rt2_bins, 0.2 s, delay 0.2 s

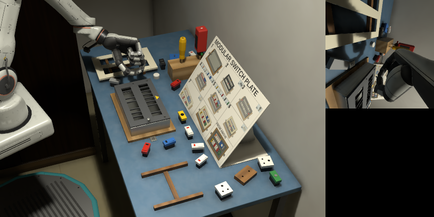R 581 -79 102, -11 -85 -52, 99 -6 -13, 0, tips 25 57 154, 27 75 156, 9 62 92, -15 59 82, -31 58 74. Base. Camera -160 -1231 1155, 45 59 -67, 79 -61 -1

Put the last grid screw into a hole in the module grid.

0 126 128 128 113 123 140 255 128 128 128 128 128 128 128 128 128 128 128 128 128 128 128 128 128 128
